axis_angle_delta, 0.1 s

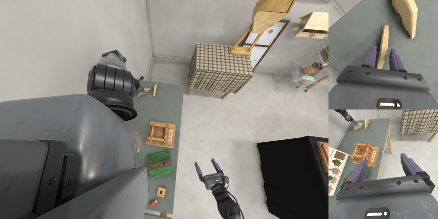R 395 -29 333, -8 81 -58, 100 6 -5, 94. L 17 677 65, 30 17 -94, 50 -87 0, 38. Base. Camera 166 56 1043, 4 36 -93, 99 -11 0

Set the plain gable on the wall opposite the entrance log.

right position: 0.0 0.0 0.0
left position: 0.8 0.5 -2.5; rotation: 0.74 0.62 0.24 0.2
